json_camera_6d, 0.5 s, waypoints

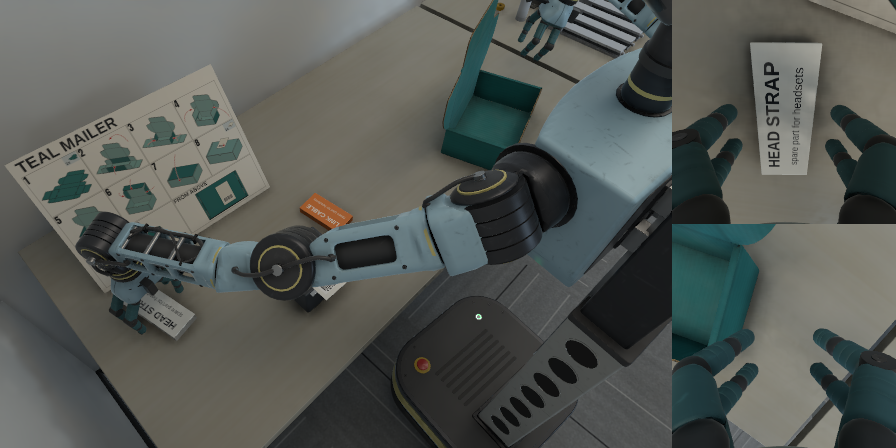R 505 -461 1235, -30 57 76, 14 -76 63, 52, tips 19 -34 131, 19 34 131, -19 34 131, -19 -34 131. L -354 153 918, 1 58 81, 54 -69 48, 83, tips 19 50 131, 19 -50 131, -19 -50 131, -19 50 131. Base. Camera 1619, -1 -58 -81
{"right": {"position": [0.505, -0.461, 1.235], "rotation": [-0.944, -0.295, -0.146, 0.142, -0.764, 0.630], "gripper": 0.052, "thumb": [0.019, -0.034, 0.131], "index": [0.019, 0.034, 0.131], "middle": [-0.019, 0.034, 0.131], "ring": [-0.019, -0.034, 0.131]}, "left": {"position": [-0.354, 0.153, 0.918], "rotation": [-0.842, -0.433, 0.322, 0.539, -0.690, 0.483], "gripper": 0.083, "thumb": [0.019, 0.050, 0.131], "index": [0.019, -0.050, 0.131], "middle": [-0.019, -0.050, 0.131], "ring": [-0.019, 0.050, 0.131]}, "base": [0.000, 0.000, 0.000]}

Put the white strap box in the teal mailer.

{"right": {"position": [0.505, -0.461, 1.235], "rotation": [-0.944, -0.296, -0.146, 0.142, -0.763, 0.631], "gripper": 0.052, "thumb": [0.019, -0.034, 0.131], "index": [0.019, 0.034, 0.131], "middle": [-0.019, 0.034, 0.131], "ring": [-0.019, -0.034, 0.131]}, "left": {"position": [-0.352, 0.166, 0.936], "rotation": [-0.842, -0.432, 0.322, 0.539, -0.690, 0.483], "gripper": 0.084, "thumb": [0.019, 0.049, 0.131], "index": [0.019, -0.050, 0.131], "middle": [-0.019, -0.050, 0.131], "ring": [-0.019, 0.049, 0.131]}, "base": [0.000, 0.000, 0.000]}
